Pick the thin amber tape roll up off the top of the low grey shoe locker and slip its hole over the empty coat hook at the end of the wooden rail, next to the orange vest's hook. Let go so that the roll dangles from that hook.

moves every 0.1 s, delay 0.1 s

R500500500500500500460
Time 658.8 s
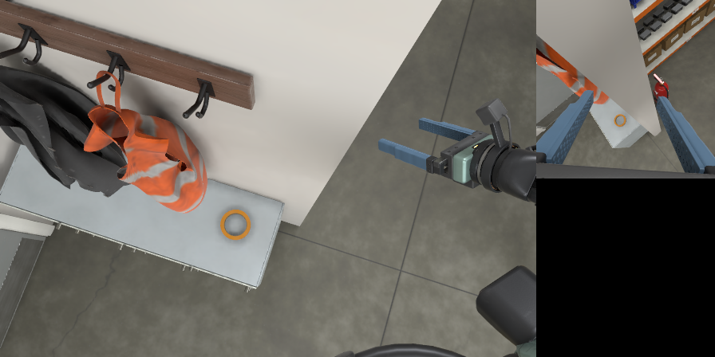C579 R555690304445569547582532547080e642699263

R499502498
R498506494500499500500
R495513488501498499500
R492521483501498499500
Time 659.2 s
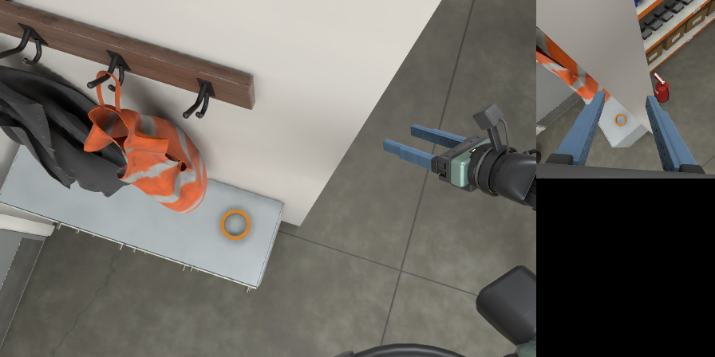C579 R554692302445569547581532548044e642700263

R487529479502497499500
R482536477502496498500
R479540478502496498500
R478542481502496498500e494521500
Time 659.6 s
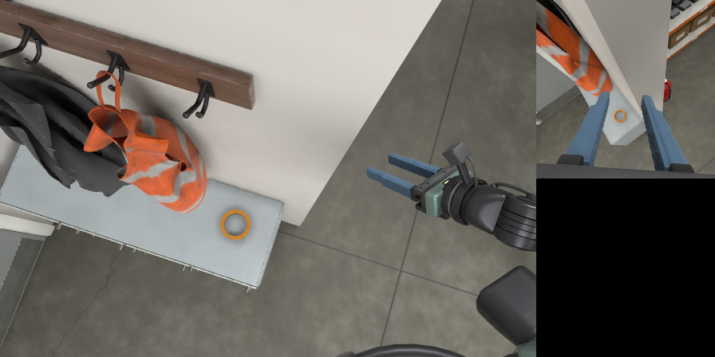C579 R547706293445569546580529553040e642708263

R476542484502495498500e493520500
R475542487502495498500
R475542489502495498500
R474543491502496498500
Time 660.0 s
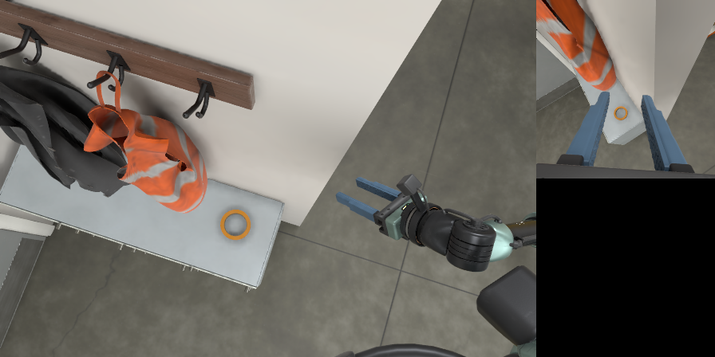C579 R537725286443569545577524559040e638717263

R473543492502496498500
R473542493502496498500
R473542495502495498500
R473542496502495498500
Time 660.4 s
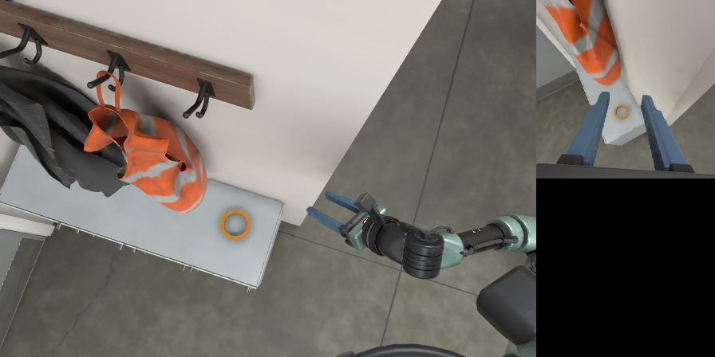C579 R525744283443570543573520565040e631727264

R473542497502496498500
R472542497502496498500
R471542497503496498500
R472542498503496498500
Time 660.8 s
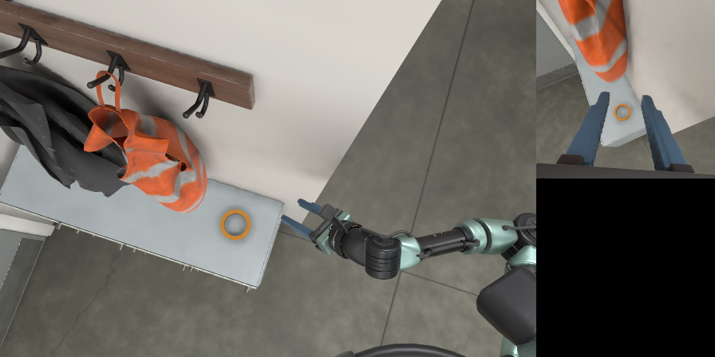C579 R512763282442570541569515570040e623734264

R472542499502496499500
R472541499502496499500
R472541499502495498500
R471542499502495498500e474514495
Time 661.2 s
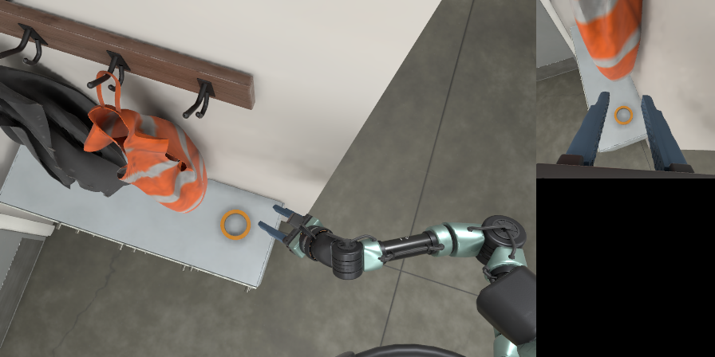C579 R499781281441570540565511575040e613740263

R471542500502496498500e473515493
R472542499502496498500
R472541499502496499500
R472541499502496499500
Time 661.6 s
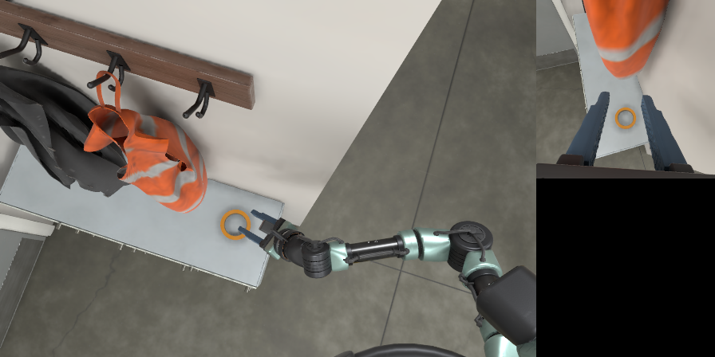C579 R487800280441571539560506580040e601746261

R473540498502496498500
R474539497502496499500
R477534497502497499500
R482527498501498499500
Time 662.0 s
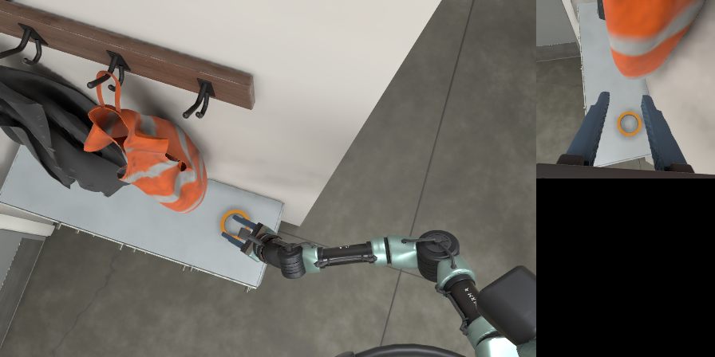C579 R475818279441571537554502584040e586749257

R487519499501499500500
R491512499500499500500
R495506499
R499502500500500500500
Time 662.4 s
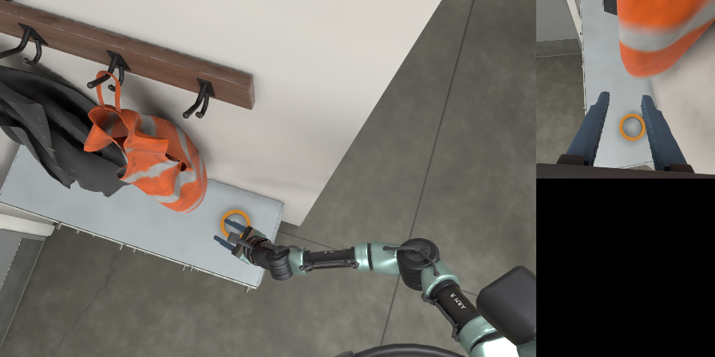C579 R470826278441572536552500585040e577750253

R500500501
hold
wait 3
R500502500
R500506500e501507499
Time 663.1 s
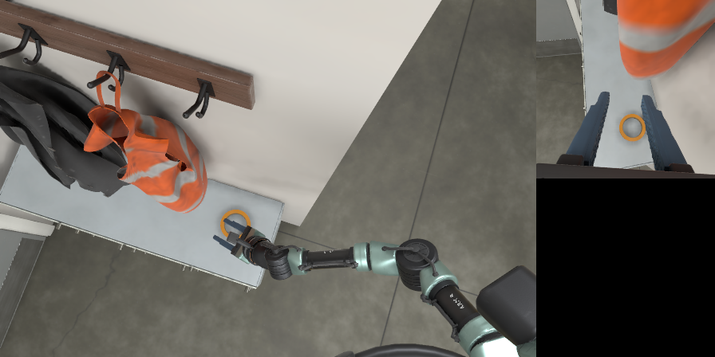C579 R470826278440572536552500585040e576750253

R500510499e501512500
R500512499e501515500
R500515501e501516500
R500520501e500519500
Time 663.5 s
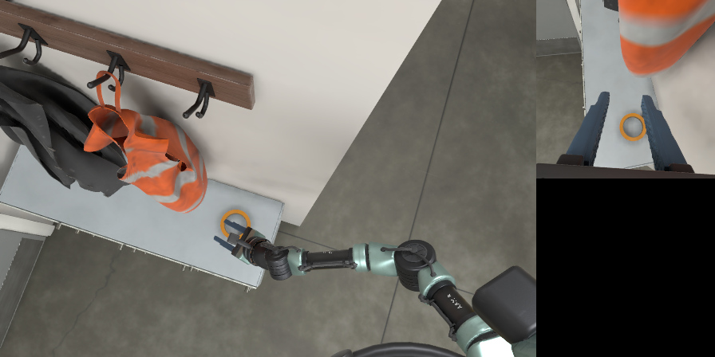C579 R469830278440572536552500585040e577755252

R500523500e499521499
R500525499e499522498
R500523500e499521499
R500521500e499521499
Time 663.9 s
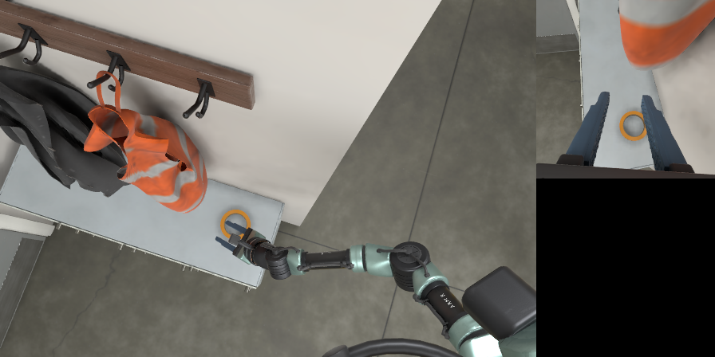C579 R470842278440572536552500585040e576766252

R500520500e500520500
R500520500e500520500
R500518501e500519501
R500519500e500519500
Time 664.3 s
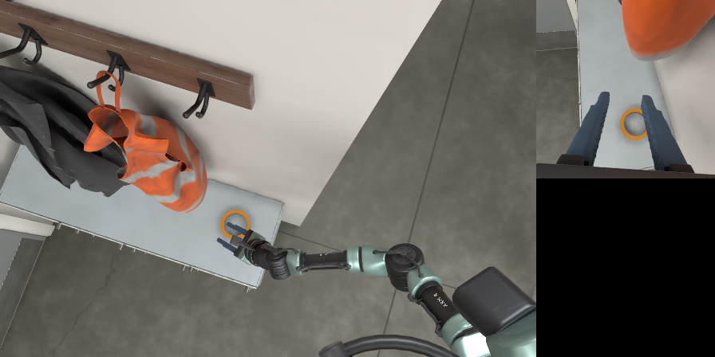C579 R470851278440572536552500585040e576775252

R500519500e500519500
R500519500e500519500
R500518500e500519501
R500520500e500520500
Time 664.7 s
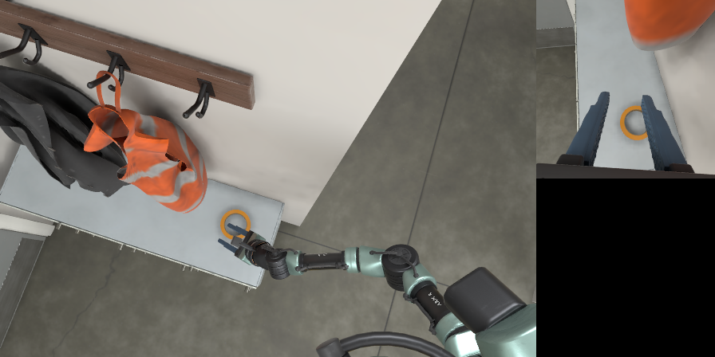C579 R470858278440572536552500585040e576781252

R500521500e500520500
R500520500e500520500
R500520500e500520500
R500520500e500520500
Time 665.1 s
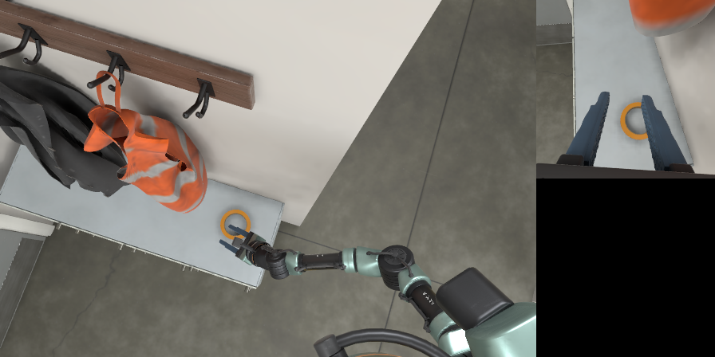C579 R470867278440572536552500585040e576790252

R500520500e500520500
R500519500e501520500
R500520500e500520500
R500520500e500520500
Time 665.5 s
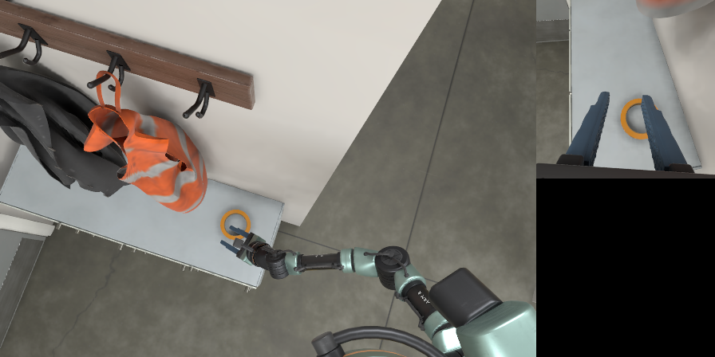C579 R470876278440572536552500585040e576799252

R500520500e500520500
R500519500e500520500
R500520500e500520500
R500520500e500520500
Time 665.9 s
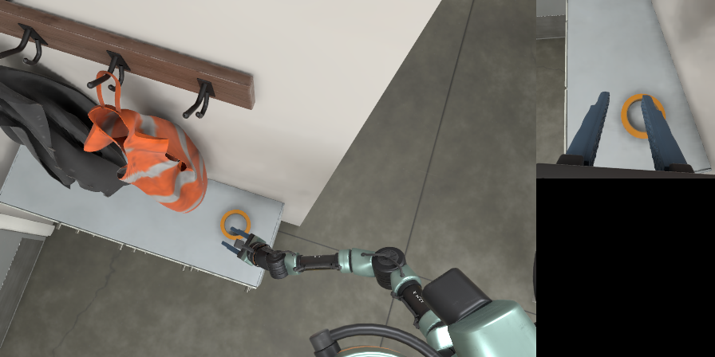C579 R470885278440572536552500585040e576808252

R500520500e500520500
R500519500e500520500
R500520500e500520500
R500520500e500520500
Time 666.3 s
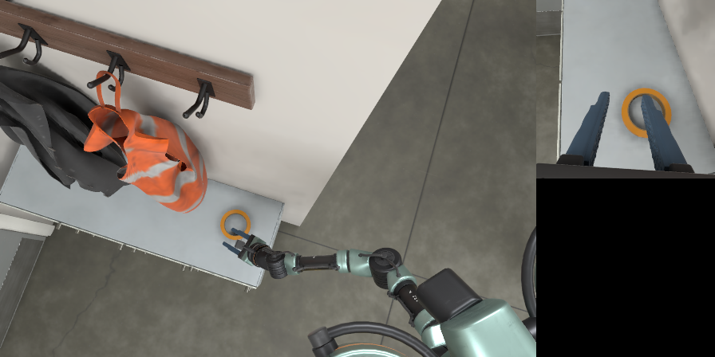C579 R470894278440572536552500585040e576817252

R500520500e500520501
R500520500e500520501
R500521500e500521500
R500520500e501521500
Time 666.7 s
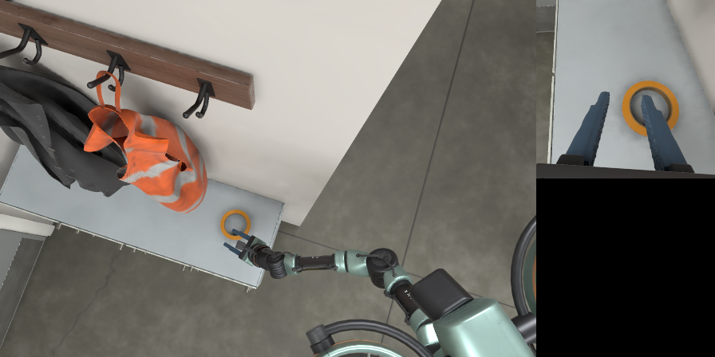C579 R470903278440572536552500585040e576826252

R500517500e502520502
R500513500e502517502
R500509499e501511501
R500505500e500506500
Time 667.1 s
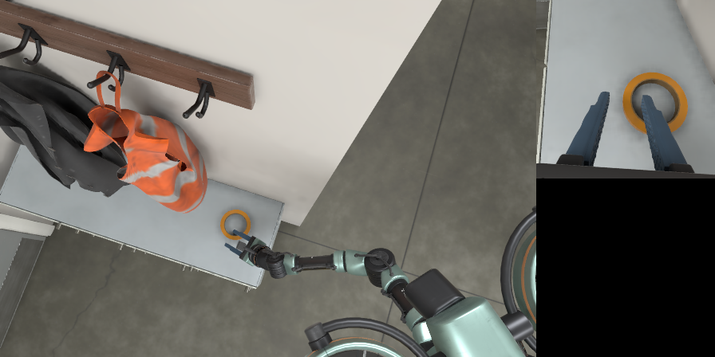C579 R470910278440572536552500585040e577835252

Re500502500
hold
R500501500
hold
hold
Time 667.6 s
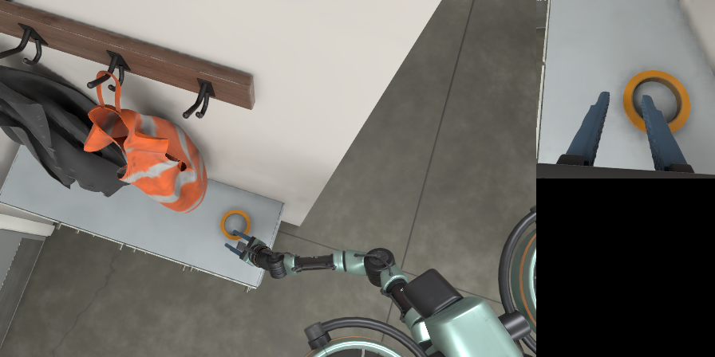C579 R469911278441572536552500585040e577836253

R499503502
R498506504
R496511505
R494515506
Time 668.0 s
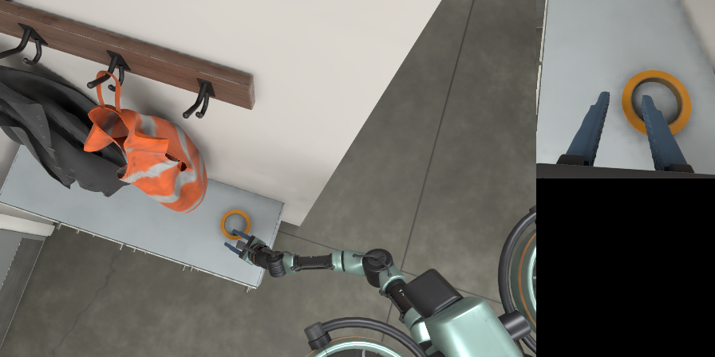C579 R469913279441572536552500585040e576836252

R494515505
R495512504
R497509503
R498506502501500500460
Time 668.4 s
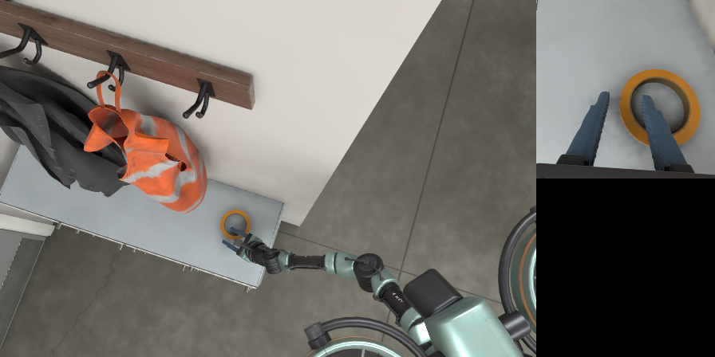C579 R466919281440572536552500585040e569836249

R499504501
R500502500500500500500
hold
hold
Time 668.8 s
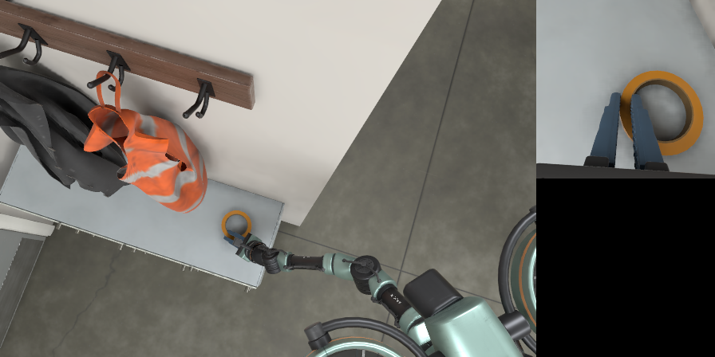C579 R466921282440571537552500585012e568836248

hold
R500496500
R500490500
R499479499
R499469496
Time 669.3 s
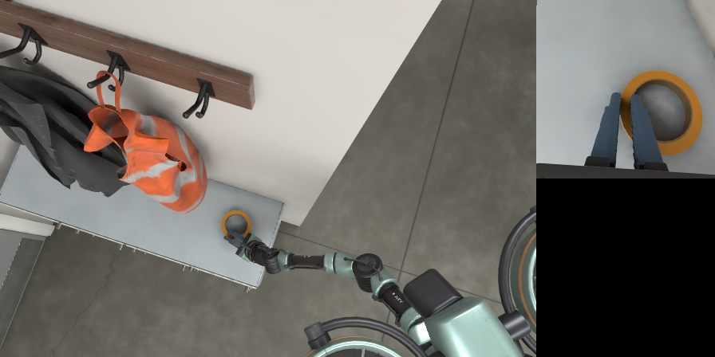C579 R466917282441572537552500585012e569836249

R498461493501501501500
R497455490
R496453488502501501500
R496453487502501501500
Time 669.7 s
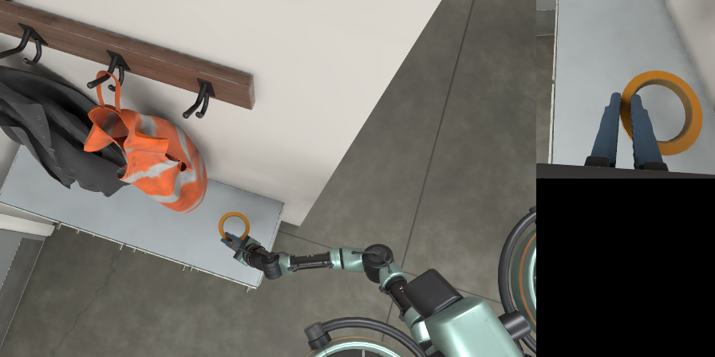C579 R465899278440570538553499585012e575833255

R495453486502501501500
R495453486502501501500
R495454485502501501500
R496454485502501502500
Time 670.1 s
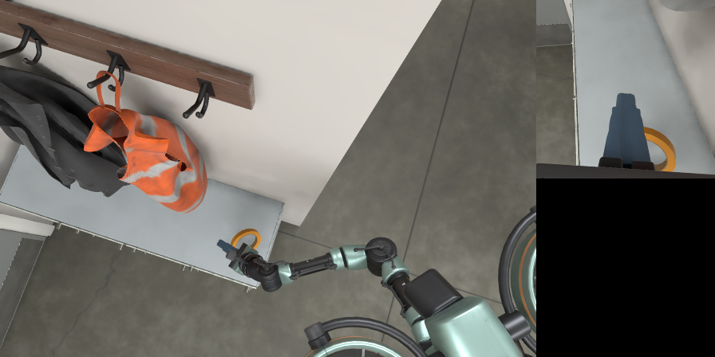C579 R463878272440568541555497584000e576828259

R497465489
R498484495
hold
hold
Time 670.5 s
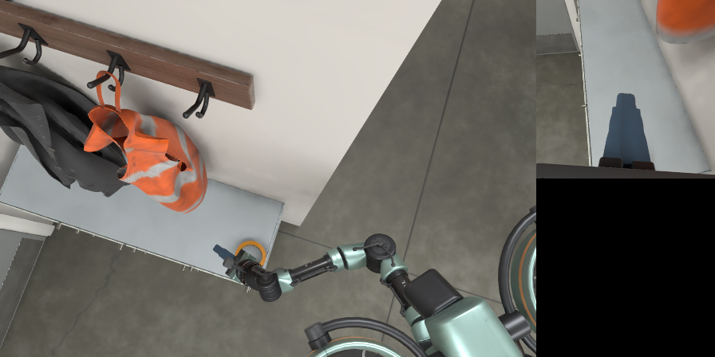C579 R462866268439567543555497583000e574824261

R500500500
hold
R501502499500500500540
R503507497
R508515495499499499500
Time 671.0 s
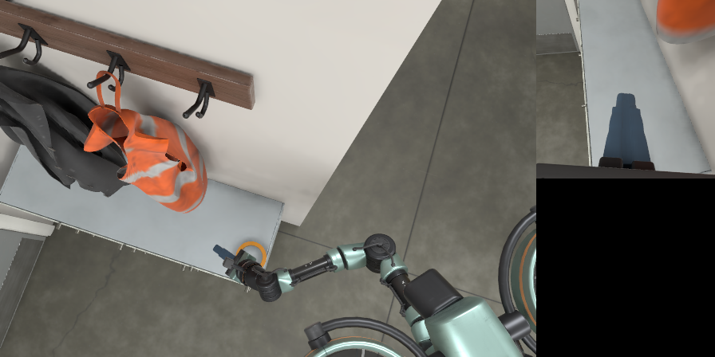C579 R462867268439567543555497583003e574824261

R512524492499497498500
R516532489498496498500
R520540486498496498500
R522543484498496498500
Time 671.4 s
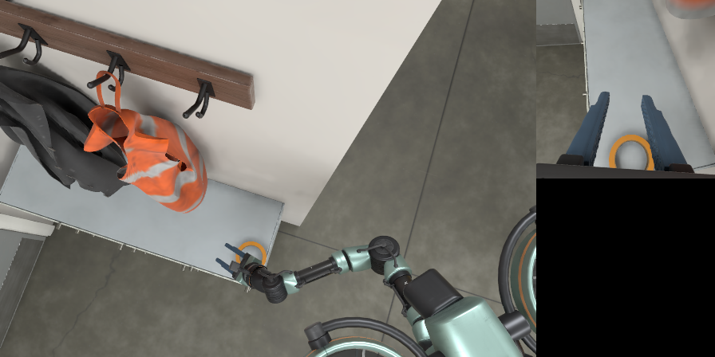C579 R467877264439569539552498585040e579828260

R522544483497496498500
R522543484497496498500
R522542485498496497500
R519537487498497497500
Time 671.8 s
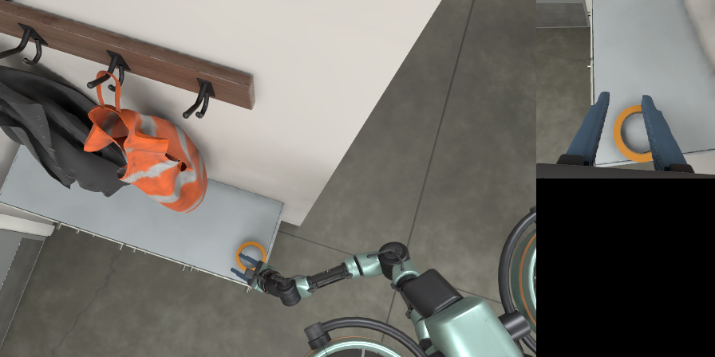C579 R477896257439572533547499588040e587836256

R516531490498498498500
R512523492499498499500
R507514495
R504507497499499499500
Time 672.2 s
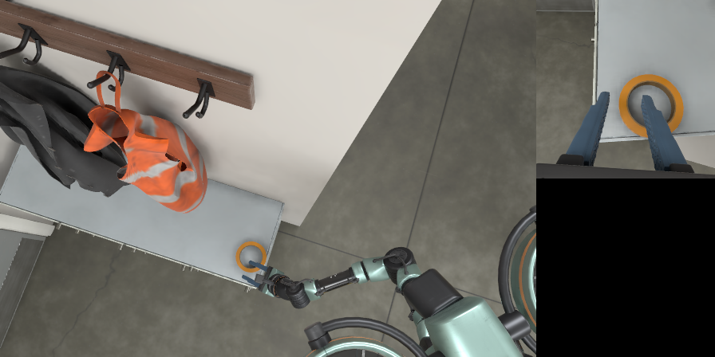C579 R484910252439574529543500590040e592839253

R502503499
hold
hold
hold
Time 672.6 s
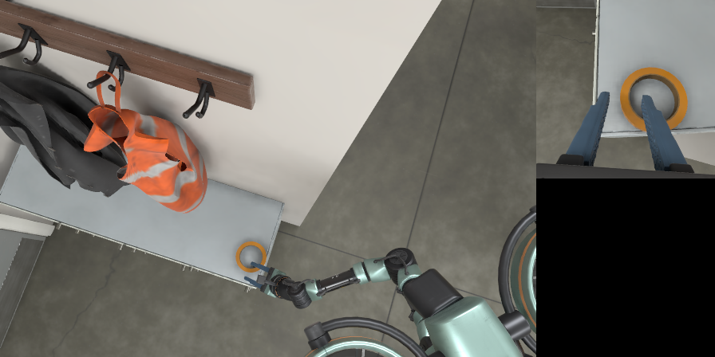C579 R485912251440575528542500591040e592840253

R498502501
R495505503
R493510503
R492514504501500500500
R492514504
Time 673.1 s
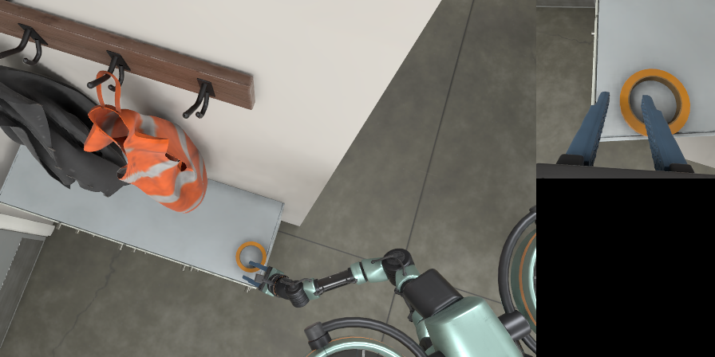C579 R483914252440575528542500591040e590840252

R494511503
R496509501
R498506501500500500460
R499503501
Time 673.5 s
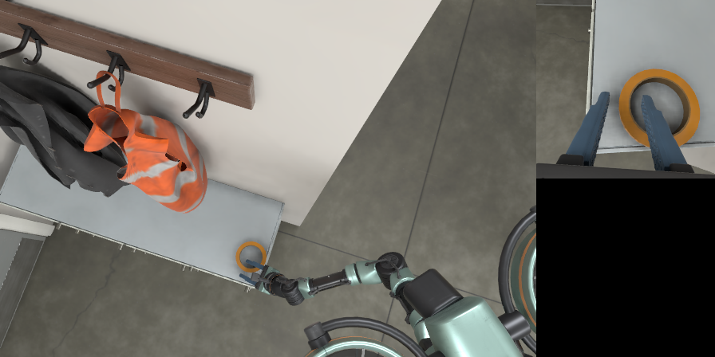C579 R480920253440575529542499591040e586841250

hold
hold
R500500500
hold
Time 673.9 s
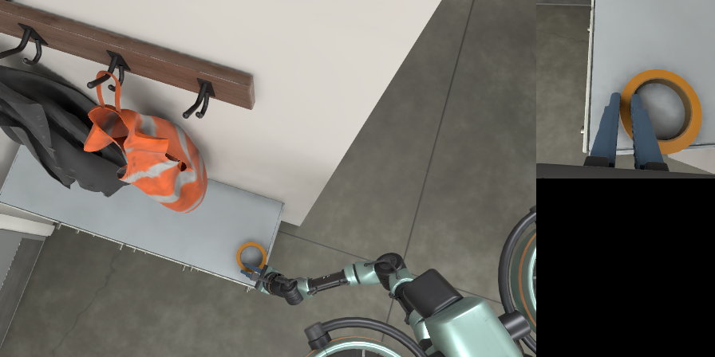C579 R480920254440575529542500591012e586841249

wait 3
R500495500
R500488500
R498476502500500501500e506495507
R496465503
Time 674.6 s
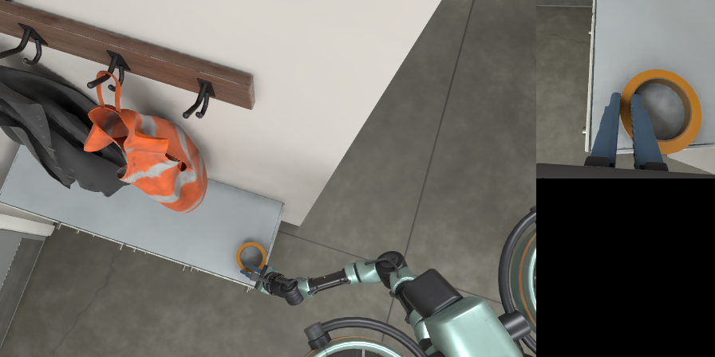C579 R480917254440575529542500591012e586841251

R493456506501501501500
R491451508502502501500
R488449509502501502500
R487449510502501502500
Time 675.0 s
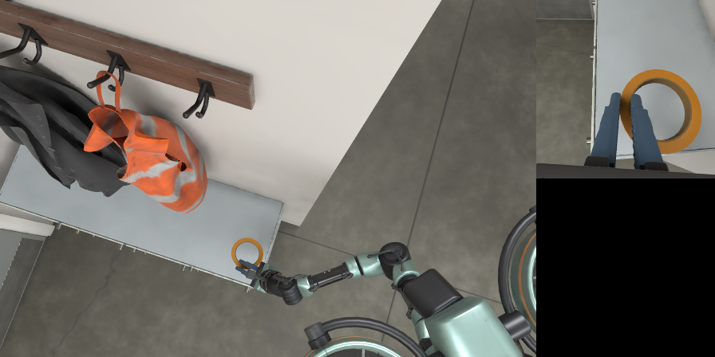C579 R477897257439573531544499590012e587835256

R486449511
R486449510502501501500e489482511
R487449510502502502500
R488449509502502502500
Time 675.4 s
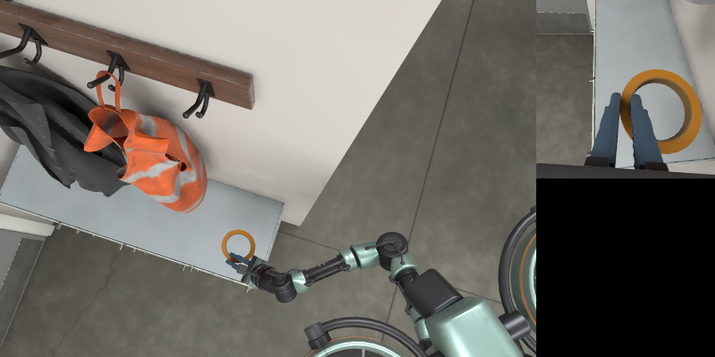C579 R471874261438571534545498589012e583827263

R490449508502501502500
R492451506502501502500
R494458505
R496467503501501501500
